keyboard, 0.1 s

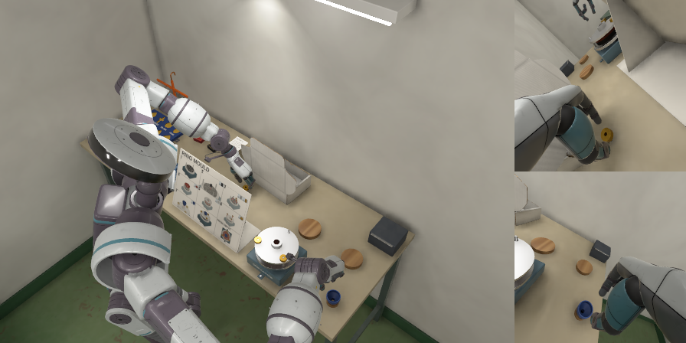R 191 1456 838, 0 100 0, 78 0 63, 22, tips 21 29 153, 22 88 155, 9 54 93. L -125 1595 1446, 10 99 13, -76 -1 65, 25, tips 21 -26 153, 22 -90 154, 8 -55 93. Base. Camera 2440, -3 72 69, 100 4 0

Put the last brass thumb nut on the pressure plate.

L> d1 f6
